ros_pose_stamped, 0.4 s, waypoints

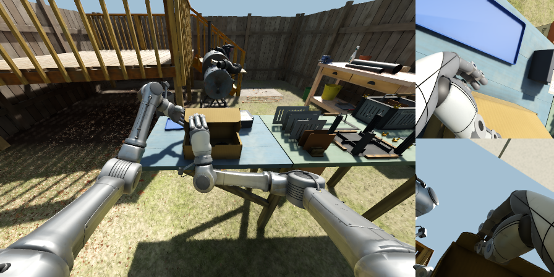R 629 53 199, 96 16 22, -21 -3 98, 0, tips 17 44 134, 24 58 134, 7 58 136, -11 59 131. L 773 69 126, -21 -94 -26, -58 -10 81, 82, tips 11 -2 134, 25 -100 135, 7 -100 135, -11 -101 131. Base. Head 0 36. Camera 143 0 458, 81 0 -58, 0 -100 0
right_pose: {position: {x: 0.6291, y: 0.0531, z: 0.1988}, orientation: {x: 0.404, y: 0.478, z: 0.592, w: 0.508}}
right_gripper: {position: 0.0000}
right_thumb: {thumb_x: 0.0175, thumb_y: 0.0439, thumb_z: 0.1337}
right_index: {index_x: 0.0244, index_y: 0.0579, index_z: 0.1339}
right_middle: {middle_x: 0.0072, middle_y: 0.0583, middle_z: 0.1355}
right_ring: {ring_x: -0.0109, ring_y: 0.0587, ring_z: 0.1306}
left_pose: {position: {x: 0.7730, y: 0.0690, z: 0.1262}, orientation: {x: 0.733, y: -0.305, z: 0.108, w: 0.599}}
left_gripper: {position: 0.0817}
left_thumb: {thumb_x: 0.0106, thumb_y: -0.0020, thumb_z: 0.1338}
left_index: {index_x: 0.0248, index_y: -0.0997, index_z: 0.1353}
left_middle: {middle_x: 0.0070, middle_y: -0.1000, middle_z: 0.1348}
left_ring: {ring_x: -0.0114, ring_y: -0.1005, ring_z: 0.1314}
base: {forward: 0.0000, left: 0.0000, turn_left: 0.000}
head: {pan: -0.001, tilt: 0.620}

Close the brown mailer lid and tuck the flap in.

right_pose: {position: {x: 0.6416, y: 0.0524, z: 0.1758}, orientation: {x: 0.427, y: 0.502, z: 0.571, w: 0.489}}
right_gripper: {position: 0.0010}
right_thumb: {thumb_x: 0.0171, thumb_y: 0.0419, thumb_z: 0.1330}
right_index: {index_x: 0.0244, index_y: 0.0589, index_z: 0.1339}
right_middle: {middle_x: 0.0072, middle_y: 0.0597, middle_z: 0.1357}
right_ring: {ring_x: -0.0109, ring_y: 0.0600, ring_z: 0.1308}
left_pose: {position: {x: 0.7698, y: 0.0693, z: 0.1257}, orientation: {x: 0.733, y: -0.320, z: 0.117, w: 0.589}}
left_gripper: {position: 0.0815}
left_thumb: {thumb_x: 0.0111, thumb_y: -0.0021, thumb_z: 0.1339}
left_index: {index_x: 0.0248, index_y: -0.0999, index_z: 0.1353}
left_middle: {middle_x: 0.0070, middle_y: -0.1002, middle_z: 0.1348}
left_ring: {ring_x: -0.0124, ring_y: -0.0966, ring_z: 0.1318}
base: {forward: 0.0000, left: 0.0001, turn_left: 0.000}
head: {pan: -0.002, tilt: 0.621}
